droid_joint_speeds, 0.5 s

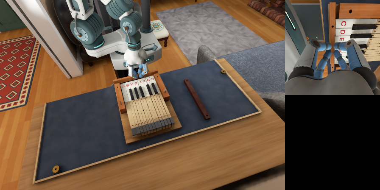R joints 80 -133 0 145 6 34 96, 257 11 84, 9 -3 -100, 69 -72 9, 15, tips 0 -17 156, 17 0 156, 0 18 156, -17 0 156. Torso joints 541. Base. Camera 751 -75 621, -55 11 -83, 29 96 -6

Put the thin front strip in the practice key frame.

[-0.01, 0.01, 0.07, 0.02, -0.01, -0.10, 0.02, 1.00, 0.000, 0.000, 0.000, 0.000, 0.000, 0.000, 0.000, 0.000, 0.000, 0.000, 0.000, 0.000, 0.000, 0.000, 0.000, 0.000]
